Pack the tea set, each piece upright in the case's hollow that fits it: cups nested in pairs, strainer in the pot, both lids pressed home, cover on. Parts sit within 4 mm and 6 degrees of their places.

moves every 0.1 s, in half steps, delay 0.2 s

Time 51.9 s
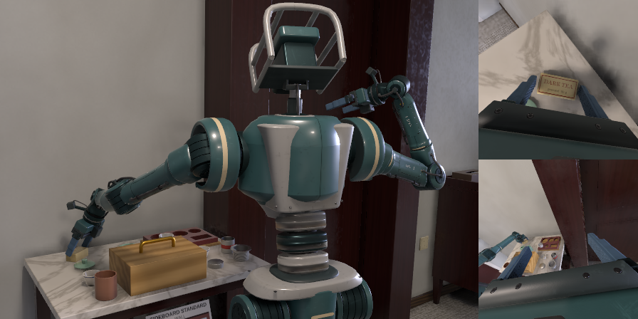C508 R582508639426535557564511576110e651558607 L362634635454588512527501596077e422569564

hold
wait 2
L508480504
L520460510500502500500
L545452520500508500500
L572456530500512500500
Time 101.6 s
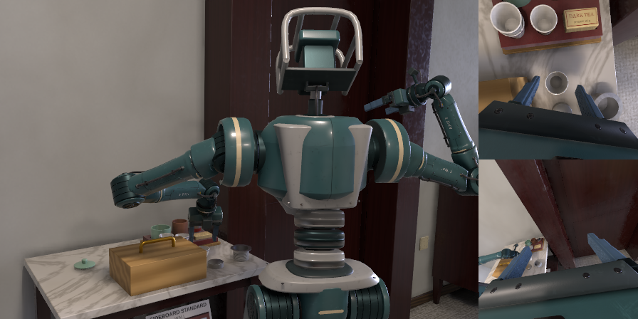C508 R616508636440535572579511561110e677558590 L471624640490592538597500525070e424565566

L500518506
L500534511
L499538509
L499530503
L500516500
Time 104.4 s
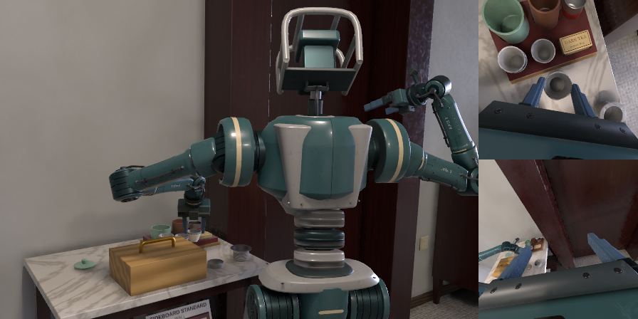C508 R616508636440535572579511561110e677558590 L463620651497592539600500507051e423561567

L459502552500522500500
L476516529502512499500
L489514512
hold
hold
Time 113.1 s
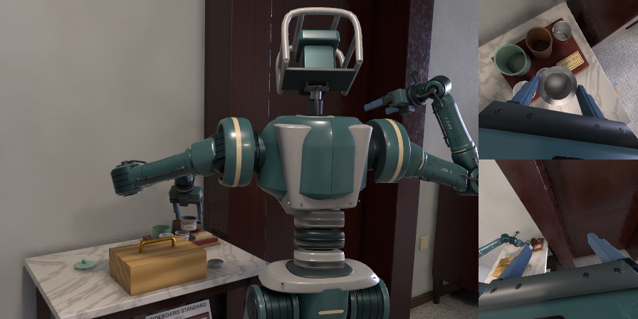C508 R616508636440535572579511561110e677558590 L454610664506591541599500485073e423558572

L411500542501494502500
L434510529
L461518516
L484514508
hold
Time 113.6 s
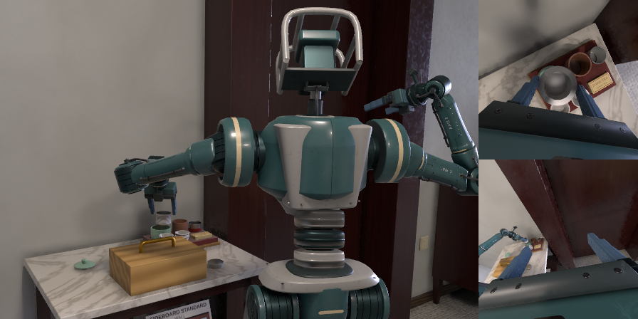C508 R616508636440535572579511561110e677558590 L431610675504591542600500490073e425557577

hold
L499500498
hold
hold
hold
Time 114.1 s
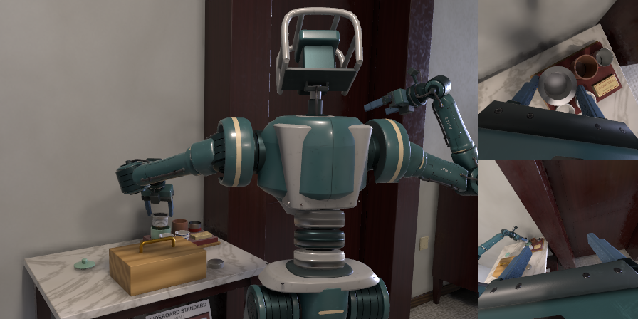C508 R616508636440535572579511561110e677558590 L429611676504591542600500491073e425558578

L503504501
L503508503
L501510502
L500510500
L500510500
L500512500e499496503
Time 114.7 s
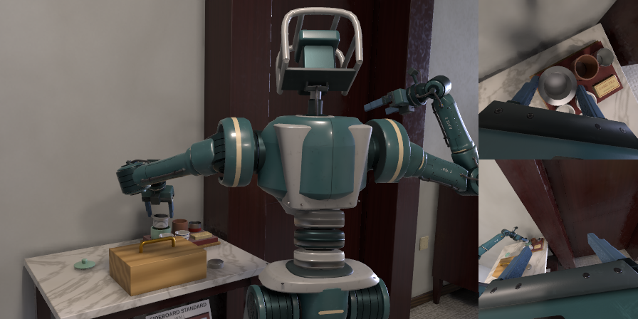C508 R616508636440535572579511561110e677558590 L429612676504591542600500491073e426558578

L500512500
L500508500
L500510500
L500510500
L500510500
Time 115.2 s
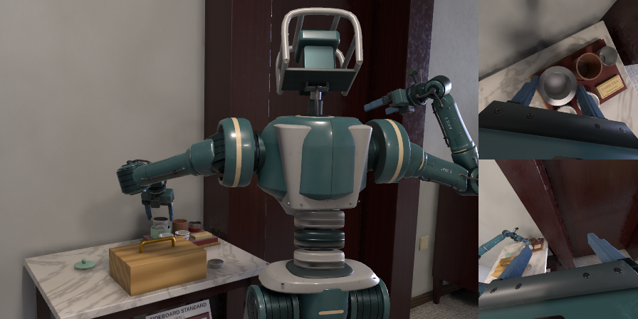C508 R616508636440535572579511561110e677558590 L429615676504591542600500491073e426558578

L500510500
L500512500
L500512500
L502512499
L502510499
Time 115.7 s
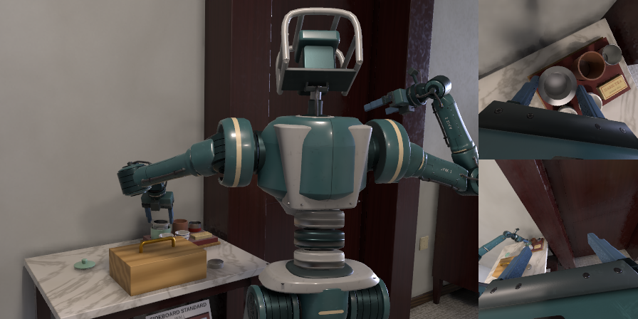C508 R616508636440535572579511561110e677558590 L429618676504591542600500491073e426560579

L500510500
L500510500
L500512500
L499510498
L499508498
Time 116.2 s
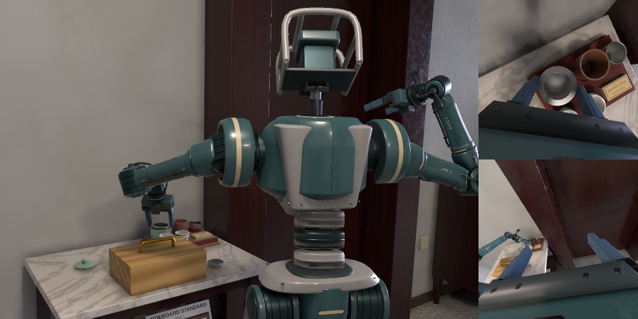C508 R616508636440535572579511561110e677558590 L429622676504591542600500491073e427561579

L499512498
L500500500
hold
hold
hold
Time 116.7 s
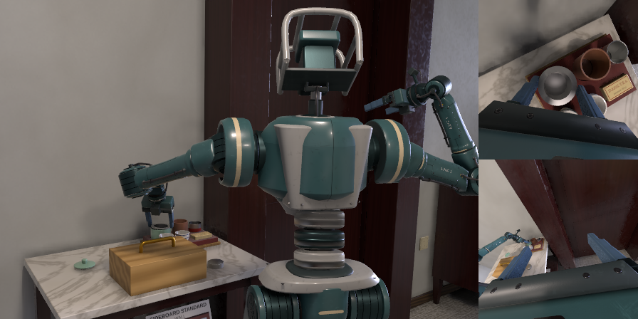C508 R616508636440535572579511561110e677558590 L429622676504591542600500491073e427561579

hold
hold
L499500498499500498514
L499500498499500498510
hold
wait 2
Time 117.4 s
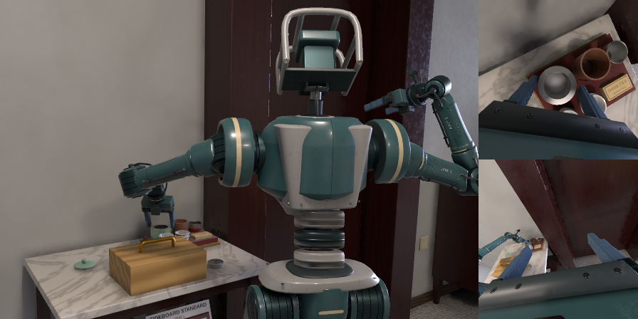C508 R616508636440535572579511561110e677558590 L429622676504591542600499491083e427561579

hold
L506480494500498500500
L517464483500496500488
L539462465501490502500
L559472445500482500500
L570482433500478500500
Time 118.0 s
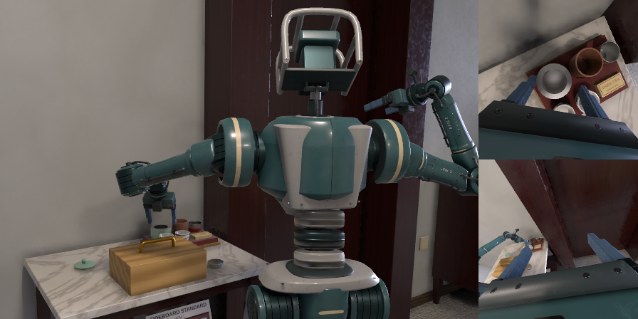C508 R616508636440535572579511561110e677558590 L431618675504591542600499492083e425559577

L572490428500478500500
L574496427500476500500
L574500427500474500500
L574502427498474501500
L574502427497474499500
